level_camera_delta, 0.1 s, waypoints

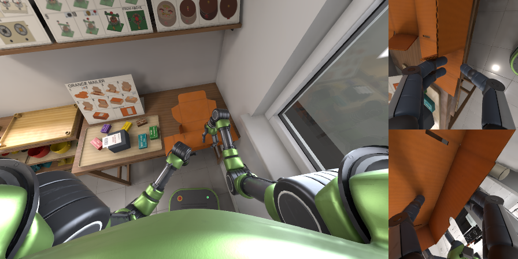R 108 797 349, 4 83 -55, 65 -44 -62, 65, tips 0 -64 146, 12 18 146, -12 20 147. L -78 813 301, -14 80 59, 19 60 -78, 24, tips 0 22 145, 12 -19 146, -12 -20 146. Base. Head -2 60. Camera 1665, 0 86 50, 100 0 0

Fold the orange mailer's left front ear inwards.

R500509498496500496515t500487496i500506501m500500501 L532493511495500499501t500500500i500498500m500501500 B500500500 E499499
